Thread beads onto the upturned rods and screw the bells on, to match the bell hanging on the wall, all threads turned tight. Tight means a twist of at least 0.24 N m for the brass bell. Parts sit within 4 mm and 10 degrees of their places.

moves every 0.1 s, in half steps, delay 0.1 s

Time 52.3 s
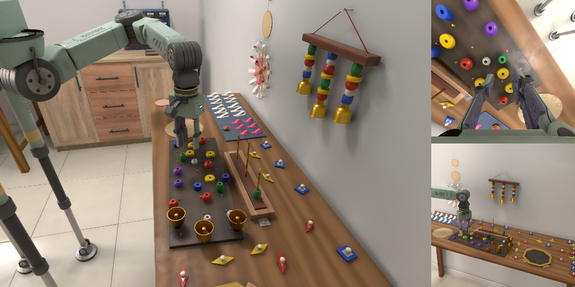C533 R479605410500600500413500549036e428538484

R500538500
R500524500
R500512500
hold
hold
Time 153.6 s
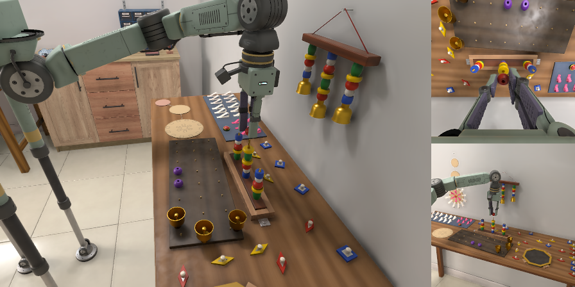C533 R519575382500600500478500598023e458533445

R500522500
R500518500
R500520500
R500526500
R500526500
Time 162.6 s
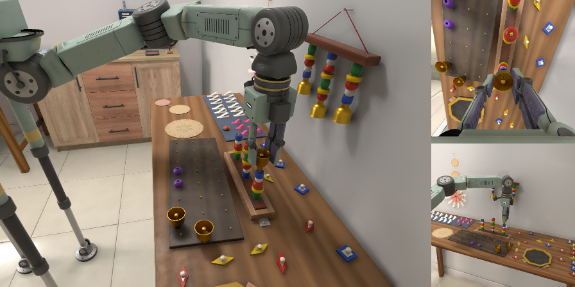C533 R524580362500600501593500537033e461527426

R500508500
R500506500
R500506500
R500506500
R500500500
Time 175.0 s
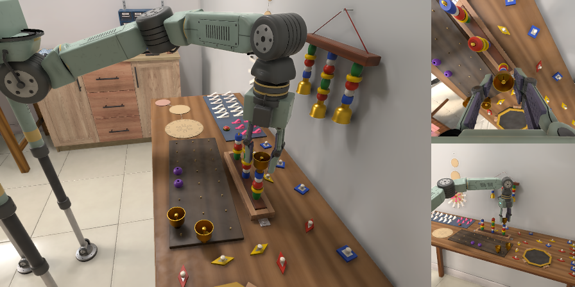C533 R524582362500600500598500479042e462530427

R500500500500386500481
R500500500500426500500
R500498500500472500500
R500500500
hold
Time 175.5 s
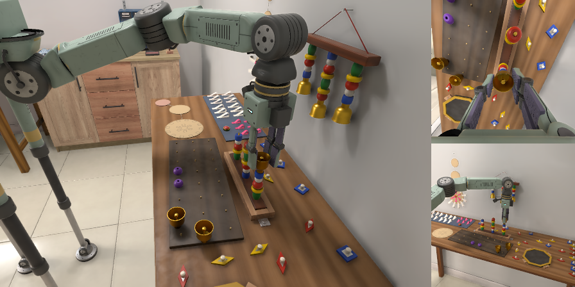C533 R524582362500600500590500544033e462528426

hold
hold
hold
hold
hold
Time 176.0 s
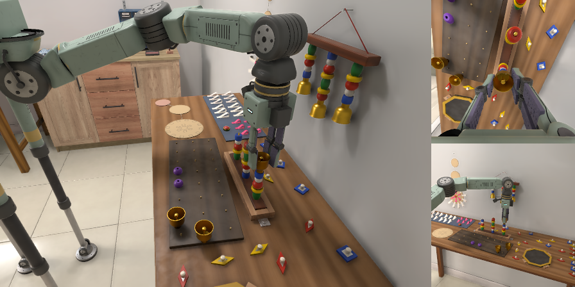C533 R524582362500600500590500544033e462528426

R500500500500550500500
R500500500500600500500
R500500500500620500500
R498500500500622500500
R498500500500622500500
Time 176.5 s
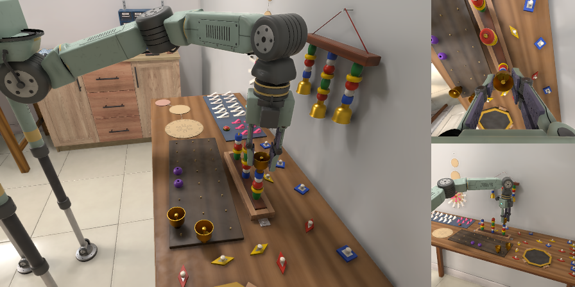C533 R524582362500600501594500466033e462530427

R500500500500622502500
R500500500500622502500
R498500500500622502500
R498500500500622502500
R500500502500624502500
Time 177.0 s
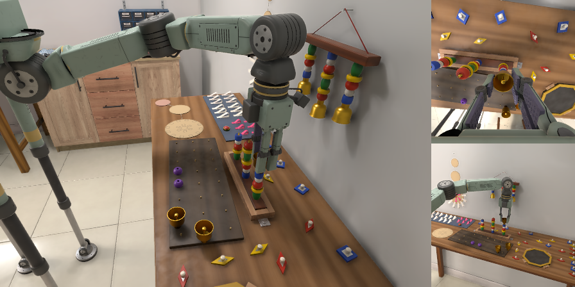C533 R524582362500600500499500400033e463534428

R500500502500620502500
R500500502500622500500
R500500500500622500500
R500500500500622500500
R500500502500624502500
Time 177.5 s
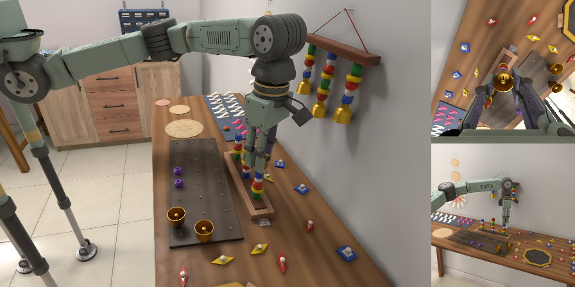C533 R524583362500600500415500447033e464536428

R500500502500622502500
R500500500500620500500
R500500500500624500500
R500500500500624502500
R500500500500622502500
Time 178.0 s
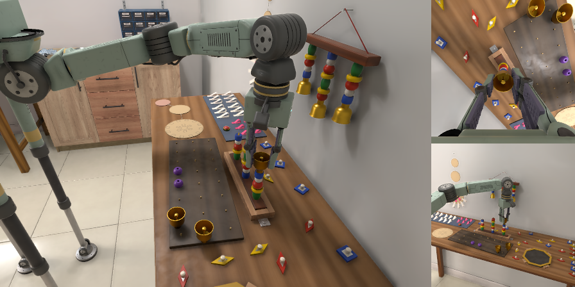C533 R524583362500600500422500563033e464538427

R500500500500622502500
R500500500500620502500
R500500500500622502500
R498500500500622500500
R498500500500624500500
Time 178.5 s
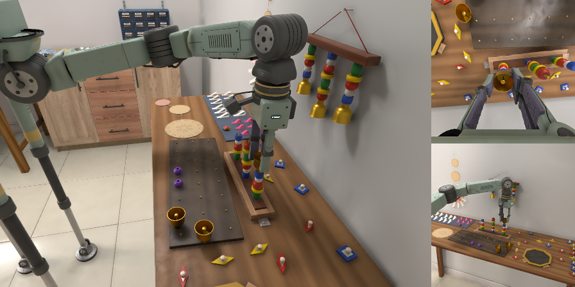C533 R524583362500600500511500599033e465540427

R500500500502614500500
R500500500502574502500
R500500500500520500510
R500500500502456500509
R500500500502406500500
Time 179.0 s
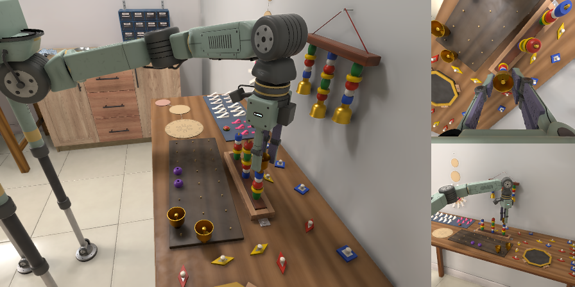C533 R524583362500600500550500587039e465540427

R500500500500380500500e500498500
R500500502500378500500
R500500502500378500500
R500500500500380500500
R500500500500378500500
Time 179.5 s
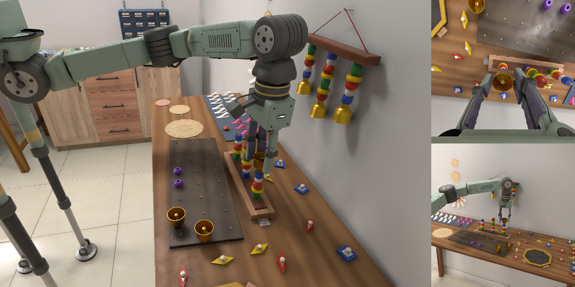C533 R524583362500600500437500577042e464539427

R500500500500378500500
R500500500500376500500
R498500500500376500500e500500502
R500498500500376500500
R500500500502376500500
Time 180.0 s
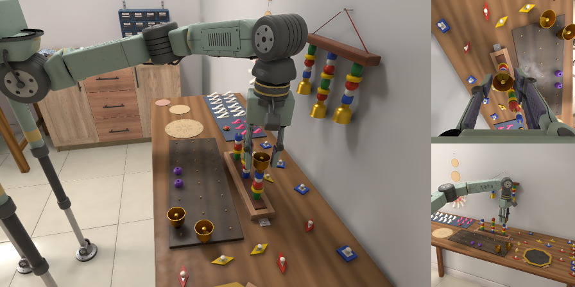C533 R524583362499600500403499475042e464538428

R500500500502380500500
R498500500500380498500
R498500500500378498500
R500500500500378500500
R500500498500378500500
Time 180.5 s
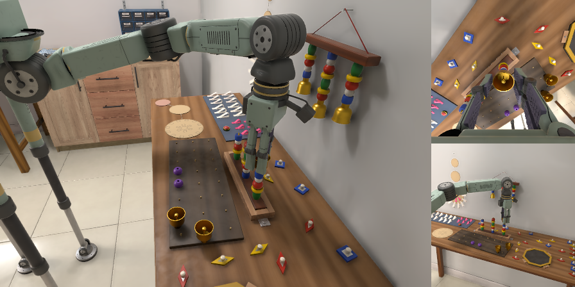C533 R524583362500600500469500405042e464535428

R500500500500380500500
R500500500500378500500
R500500500500378500500
R500500498500378500500
R500498500500378500500
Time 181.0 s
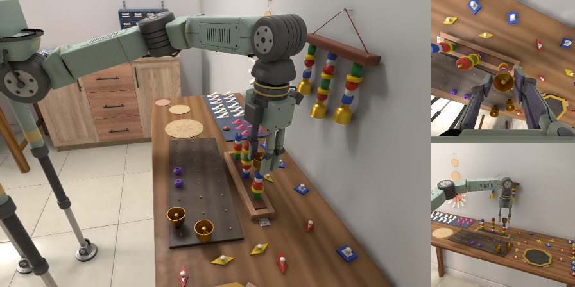C533 R524583362500600500571500430042e463532427

R500500500500376500500
R502500500500376500500
R502500500500378500500
R500500500500388500481
R500500500500430500500
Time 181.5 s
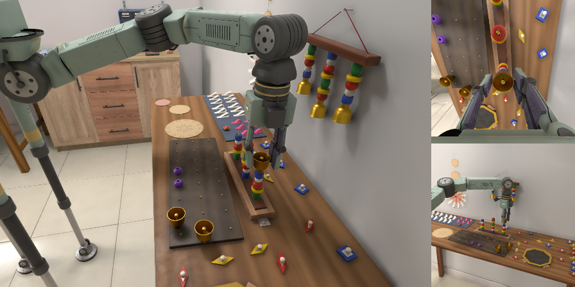C533 R524583362500600500592500539039e462528427

R500500500500474500500
R500500500
hold
hold
hold
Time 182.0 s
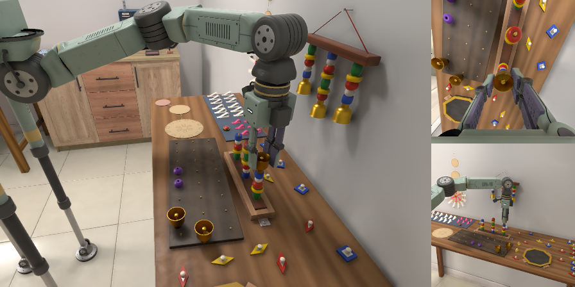C533 R524583362500600500590500543033e461527427

hold
R500500500500550500500
R500500500500600500500
R500500500500622500500
R500500500500620500500
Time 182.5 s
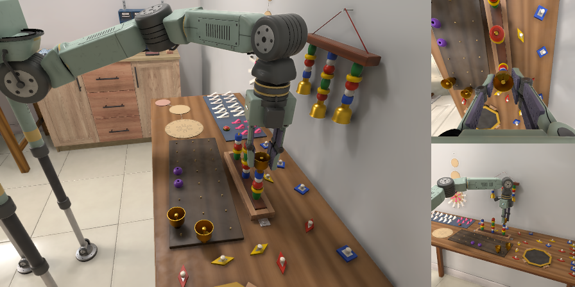C533 R524583362500600500597500476033e462529427

R498500500500622500500
R498500500500622500500
R498500500500624500500
R500500500500618502500
R500500500500594502500
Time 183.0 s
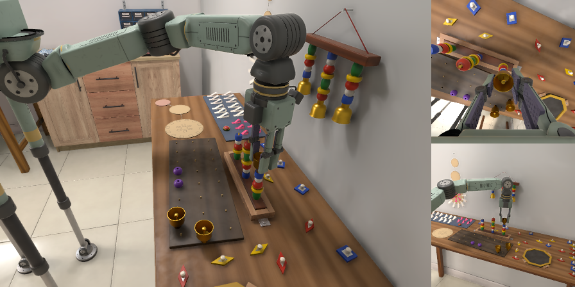C533 R524583362500600500535500406033e463533428

R500500500500456500500
hold
hold
hold
hold
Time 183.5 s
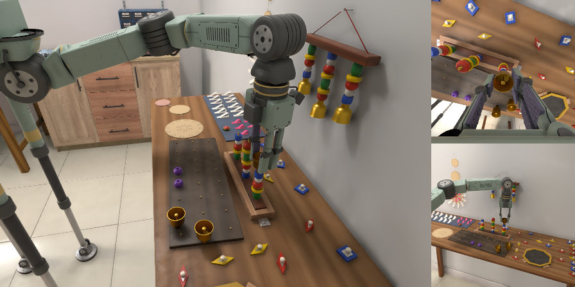C533 R524583362500600500551500414033e463532428

R500500500500498500511
hold
hold
hold
hold
hold
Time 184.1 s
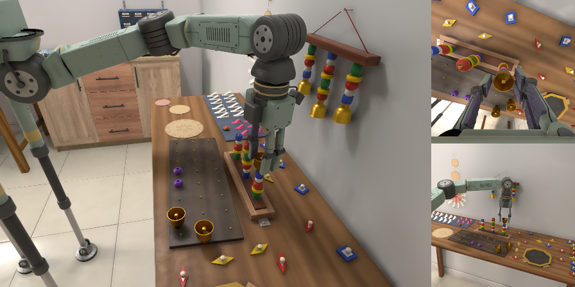C533 R524583362500600500552500415044e463532428

R491498494
R475494484
R461490476500526500500
R455488475500572500500
R453494474500606500500
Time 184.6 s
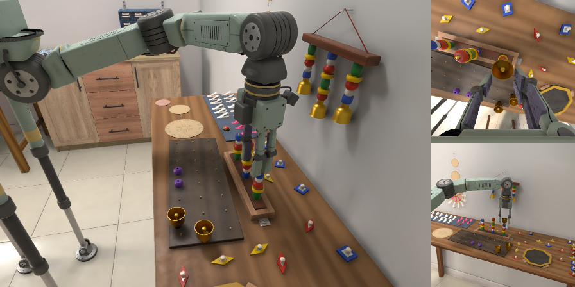C533 R517581358500600500530500405044e462531429

R453504478502616500500
R456512479502616502500
R456518481500616502500
R456522483500616502500
R453524484500620502500
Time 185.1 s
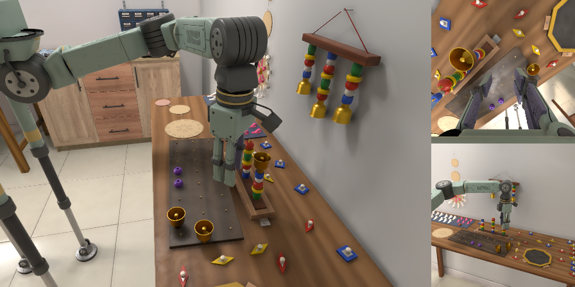C533 R503585352501600501424501436044e463535431

R454524484500616502500
R454524484500620502500
R456524483500618500500
R454522484500618500500e506528499
R454524484500620502500e506532499
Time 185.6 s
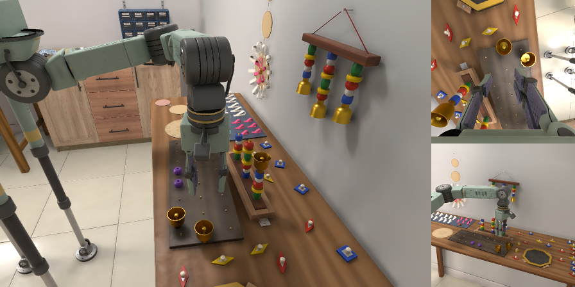C533 R491591347501600500407501538044e464541433

R454524484500618502500e506530497
R454526484500618502500
R454524482500620500500
R463528486500592500500
R474534490500546500500
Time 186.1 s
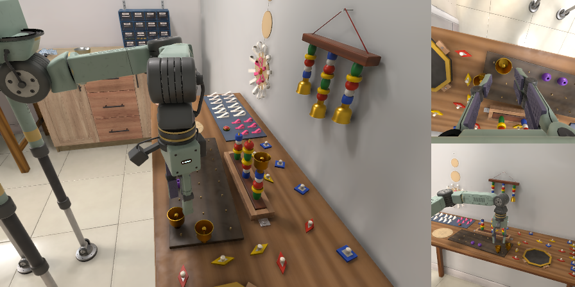C533 R481597344501600500473500596044e465548432

R485528495
R493514497
hold
hold
hold
R500514500
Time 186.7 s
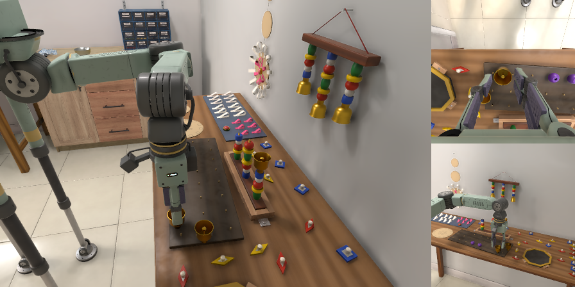C533 R479601343501600500478500598044e465550432

R500528500500500502500
R500530500
R500520500
hold
R500502502
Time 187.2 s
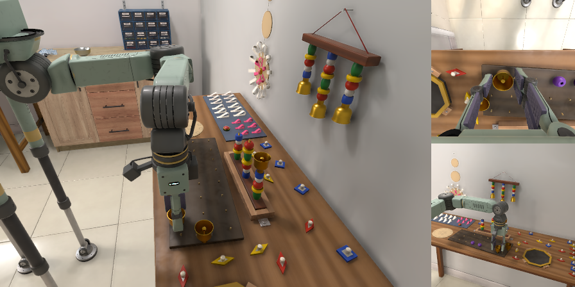C533 R479606343500600500478500598044e465553432

R500500502500500500485
hold
hold
hold
hold
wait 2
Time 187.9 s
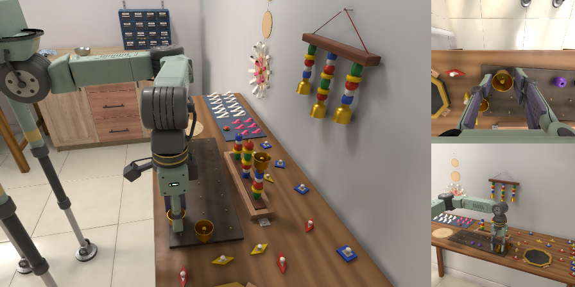C533 R479606343500600500478500598041e465553432

hold
hold
hold
R500500500500500500494
hold
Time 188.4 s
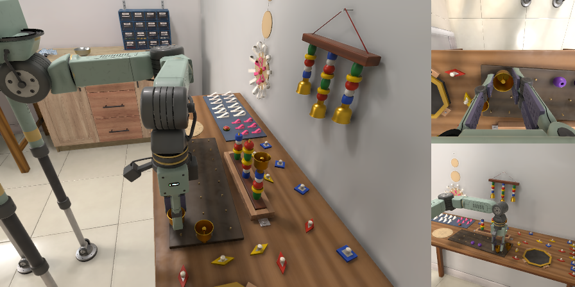C533 R479606343500600500478500598033e465553432

hold
hold
hold
R502482502
R503462506500494500500
R507454515500454498500
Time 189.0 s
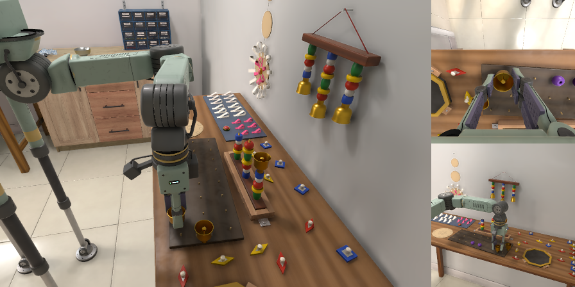C533 R479603344500600500476500597033e465551432

R513458526500412500500
R518468535500392500500e491480528
R519476541500388500500
R520482545500388500500
R520482547500386500500
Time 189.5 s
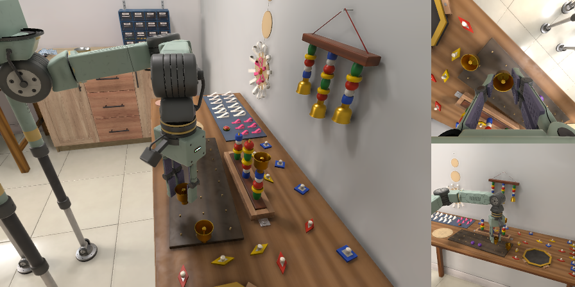C533 R484595353500600500409500541033e462545440

R520484547500386500500
R520484545500388500500
R522484543500390500500
R522484545500386500500
R520484545500388500500e481480530
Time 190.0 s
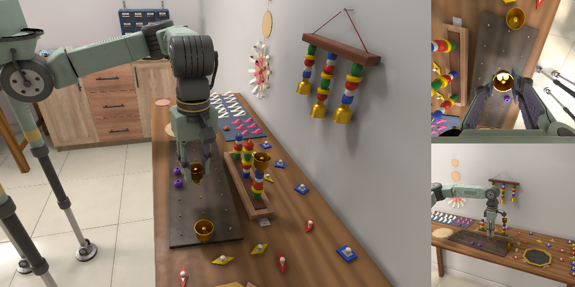C533 R490590366500600500425500434033e458538449

R522482547502386500500e481478528
R522482545500388500500
R520484545500388498500
R520484545500390498500
R520484545500390500500
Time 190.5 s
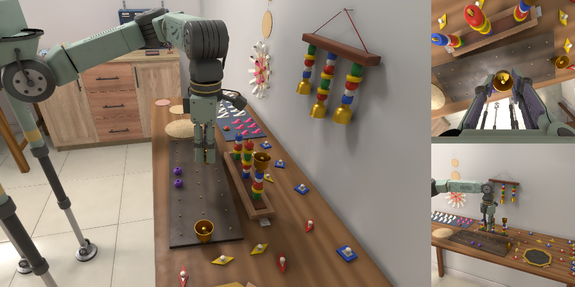C533 R495586378501600500517500402033e452531456

R522482545500386500500
R520482545500386500500
R520484545500388500500e480480516
R522484547500386500500e487504520
R522484545500388500500e489500516
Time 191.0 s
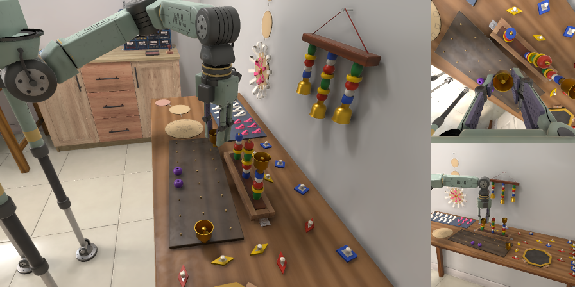C533 R500582389500600500589500455033e446526461

R520484545500388500500
R517484540502388498500
R516486536502396498500
R512492520500432500500
R503498508
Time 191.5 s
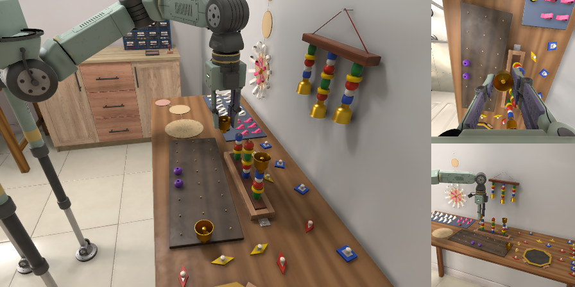C533 R505578399500600501591499542033e442519463

R500500500500496500500
hold
R502500502
R521502504
R540506509
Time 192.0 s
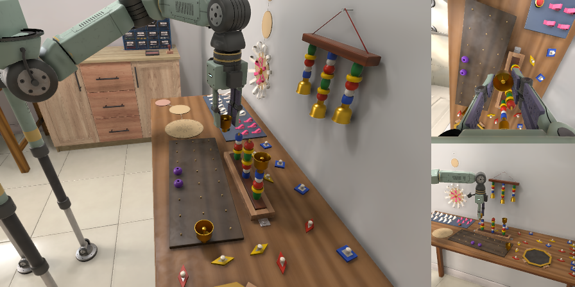C533 R507578399500600501590499544033e442519463

R549506512
R544506510
R525502506
hold
hold
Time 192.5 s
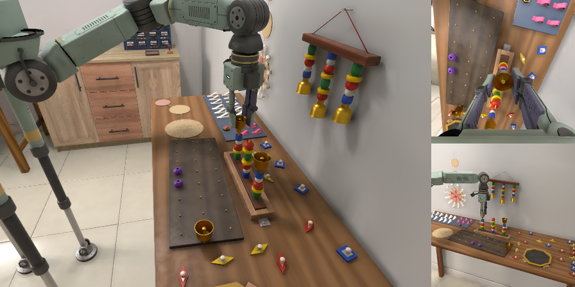C533 R515580401500600501590500544033e446522459

hold
R500500500
R500502500
R500504500
R500506498
R500506498
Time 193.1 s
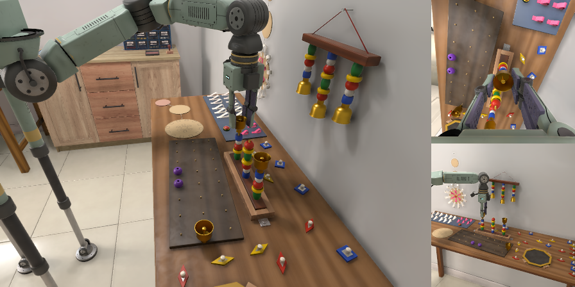C533 R515580401500600501590499544033e446522459

R500506500
R500506500
R500508500
R500508500
R500506500
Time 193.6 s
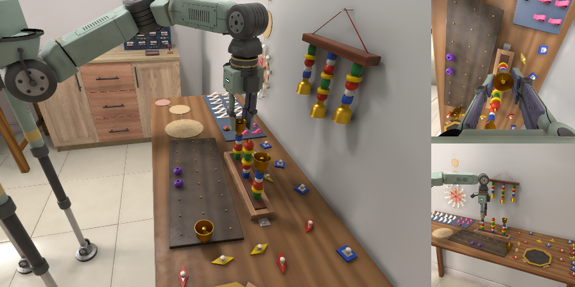C533 R515582401500600501590499544033e446523459

R500500500
hold
hold
hold
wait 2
R500500500500548500490
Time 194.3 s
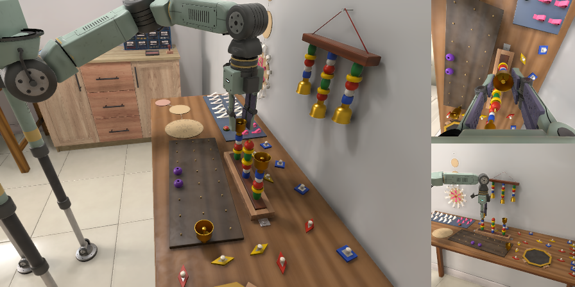C533 R515582401500600501590499544033e446523459

R498502500500598502500
R498502500500618502500
R498502502500618502500
R500502502500622502500
R500502502500620502500
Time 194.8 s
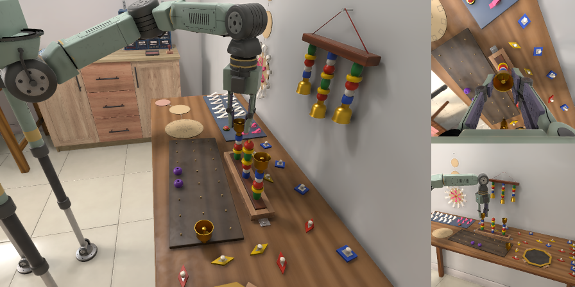C533 R515582401501600500586499448033e448528461

R500502502500622502500
R500502500500620502500
R500502502502622502500
R500502502502620500500
R500502502502620500500
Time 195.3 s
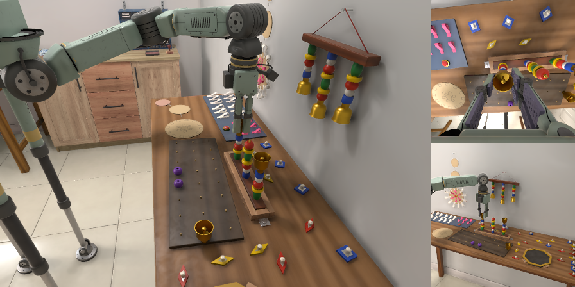C533 R515582401500600499493499400033e449534462

R500502502502622500500
R500502502502622500500e508522499
R502502502502620500500
R502502500502618500500
R502502500502622500500e498490498
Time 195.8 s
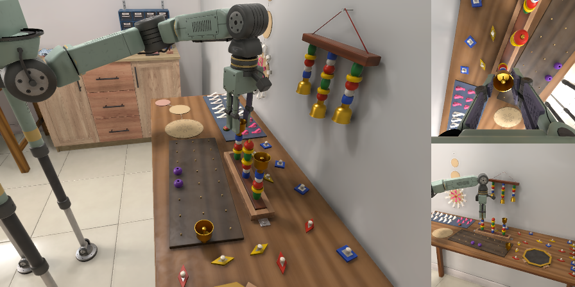C533 R515582401500600499408499462033e450539462

R502502500502622500500
R502502500502620500500
R502502500500622500500
R500502500500622500500e498494500
R500502500500620500500e492484503
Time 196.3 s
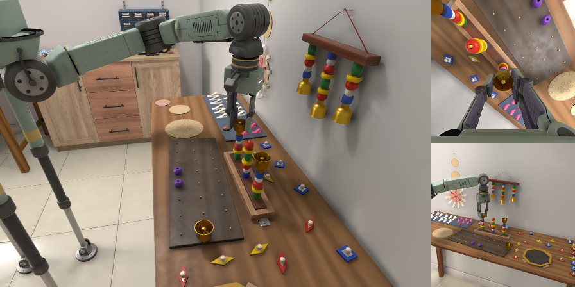C533 R515582401500600500424500565033e451538461

R500502500500622500500
R500502500500622500500
R500502500500622500500
R500502500500618500500
R500502500500614500500
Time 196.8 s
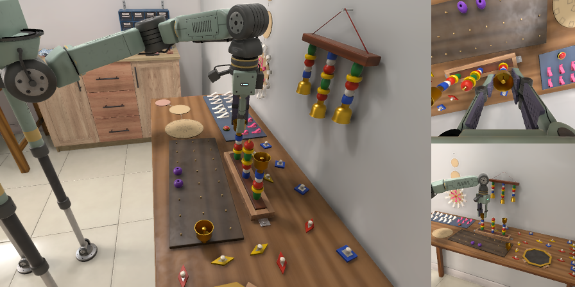C533 R515582401500600500525500597033e451539462

R500502500500572500500
R500502500500520500510
R500502500500454500509
R500500500500404500500
R500498500500382500500
